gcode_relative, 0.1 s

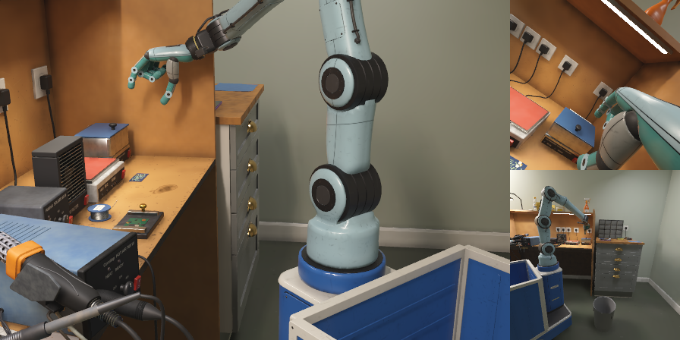R 847 158 996, 30 30 -91, 63 65 42, 52, tips 18 8 148, 18 104 149, 8 51 88, -12 48 79, -25 47 70. Camera -652 950 1282, 76 -59 -29, -61 -79 0

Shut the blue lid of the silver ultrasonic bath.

M2
